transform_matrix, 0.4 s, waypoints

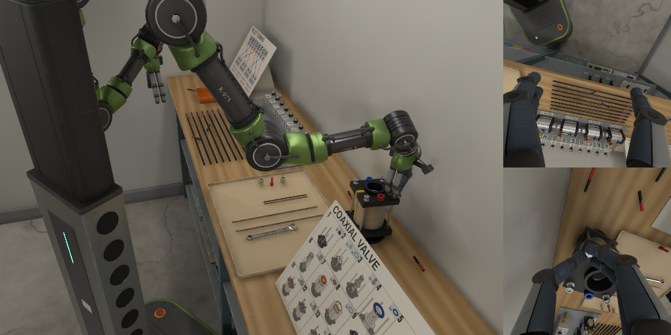R 523 -606 1047, -2 1 -100, -98 18 2, 1, tips 0 -10 145, 12 6 147, -12 11 149. L 414 320 1136, 0 0 -100, 42 91 0, 126, tips 0 75 145, 12 -74 147, -12 -74 147. Base. Camera -518 -900 1780, 65 52 -55, 63 -78 1
right matrix: -0.175 -0.984 -0.016 0.523 -0.984 0.175 0.006 -0.606 -0.003 0.016 -1.000 1.047; gripper: 0.001; thumb: 0.000 -0.010 0.145; index: 0.012 0.006 0.147; middle: -0.012 0.011 0.149
left matrix: -0.906 0.422 0.001 0.414 0.422 0.906 0.000 0.320 -0.001 0.001 -1.000 1.136; gripper: 0.126; thumb: 0.000 0.075 0.145; index: 0.012 -0.074 0.147; middle: -0.012 -0.074 0.147
base: 0.000 0.000 0.000

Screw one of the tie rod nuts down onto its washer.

right matrix: 0.448 -0.894 -0.003 0.521 -0.894 -0.448 0.000 -0.604 -0.002 0.002 -1.000 1.050; gripper: 0.000; thumb: 0.000 -0.009 0.145; index: 0.012 0.008 0.146; middle: -0.012 0.007 0.146
left matrix: -0.906 0.422 0.001 0.414 0.422 0.906 0.000 0.319 -0.001 0.001 -1.000 1.136
